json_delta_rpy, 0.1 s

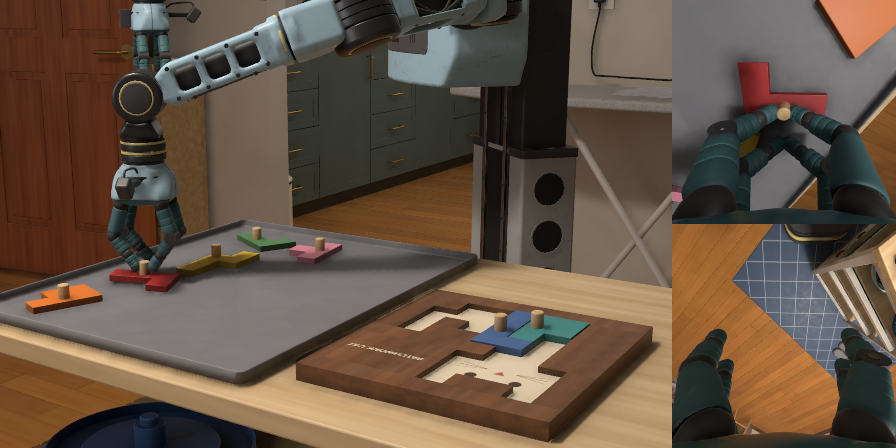R 519 -213 1029, 1 -1 -100, 0 100 -1, 112, tips 19 -66 131, 19 66 131, -19 66 131, -19 -66 131. L 585 303 831, 0 0 -100, 91 -41 0, 7, tips 19 11 130, 19 -12 131, -19 -5 128, -19 5 128. Base. Camera 702 1654 1188, -26 -94 -23, -96 27 -1

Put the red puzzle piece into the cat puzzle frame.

{"left": {"position": {"x": -0.1, "y": -0.2, "z": 11.0}, "grip": 0.00, "thumb": {"thumb_x": 0.0, "thumb_y": 3.1, "thumb_z": 2.6}, "index": {"index_x": 0.0, "index_y": -4.4, "index_z": 3.9}, "middle": {"middle_x": 0.0, "middle_y": -4.2, "middle_z": 3.8}, "ring": {"ring_x": 0.0, "ring_y": 4.1, "ring_z": 3.8}}}
